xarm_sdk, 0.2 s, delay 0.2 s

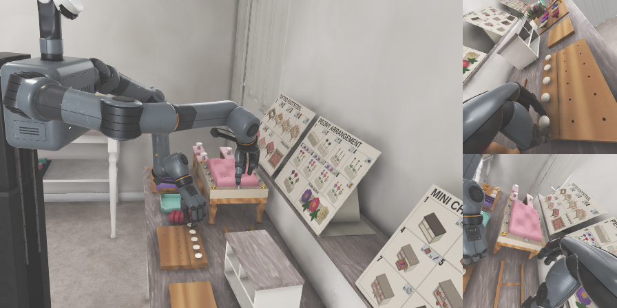R 651 12 276, -1 0 -100, 23 97 0, 76, tips 17 1 124, 28 93 125, 6 93 125, -13 40 66. L 484 100 38, 6 7 -100, -73 69 0, 10, tips 17 -28 123, 25 -65 125, 6 -44 75, -13 -40 66. Base. Camera 677 -1238 759, -5 95 -32, 99 8 8
right.set_servo_cartesian([651.4, 11.7, 276.3, -179.9, -0.3, 166.8])
right.set_gripper_position(674)
right.move_thumb(17.2, 0.5, 123.6)
right.move_index(27.8, 93.1, 124.6)
right.move_middle(5.6, 93.3, 124.7)
right.move_ring(-13.1, 40.0, 66.3)
left.set_servo_cartesian([483.9, 99.9, 37.9, 179.9, 5.3, -133.3])
left.set_gripper_position(91)
left.move_thumb(16.8, -27.6, 123.3)
left.move_index(25.1, -64.9, 125.1)
left.move_middle(5.6, -43.9, 74.9)
left.move_ring(-13.1, -39.9, 66.4)
base.move(0.0, 0.0, 0.0)

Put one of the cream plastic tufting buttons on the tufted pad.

right.set_gripper_position(675)
right.move_thumb(17.7, 0.6, 123.7)
right.move_index(27.7, 93.2, 124.6)
right.move_middle(5.6, 93.2, 124.8)
right.move_ring(-13.1, 40.0, 66.4)
left.set_servo_cartesian([483.9, 100.0, 37.8, 179.9, 5.3, -133.3])
left.set_gripper_position(51)
left.move_thumb(16.7, -30.4, 122.5)
left.move_index(24.0, -58.8, 123.5)
left.move_middle(5.6, -43.1, 74.7)
left.move_ring(-13.2, -39.9, 66.5)
